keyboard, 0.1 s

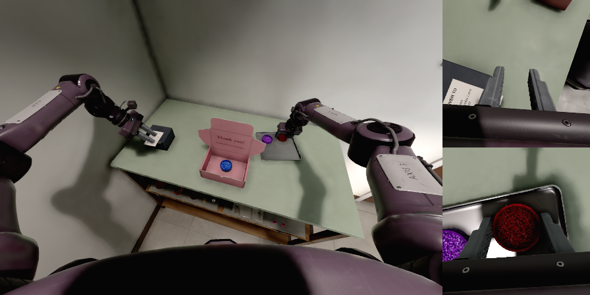R 356 635 575, 4 94 34, 99 0 -11, 58. L -305 491 437, 57 82 2, 3 0 -100, 30. Base. Head -2 52. Camera 654, 0 79 61, 100 0 0

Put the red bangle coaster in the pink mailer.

R> r2 s1 x3
